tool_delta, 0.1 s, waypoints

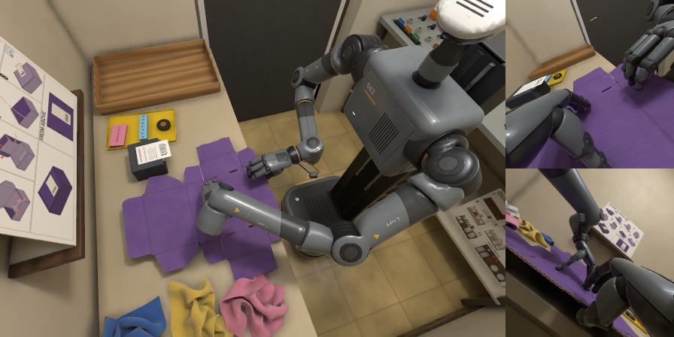R 46 813 414, -61 77 -19, -72 -64 -26, 39, tips 17 18 124, 26 73 124, 6 74 125, -15 73 121. L -75 835 344, 21 97 16, 44 5 -90, 96, tips 18 15 121, 29 -106 123, 6 -107 124, -18 -107 121. Base. Camera 857, 3 87 49, 100 -4 0

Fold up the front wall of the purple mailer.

R500502502500500500497t500504499i500500500m500500500r500501500 L495503513500499500499t498497501m500499501 B500500499
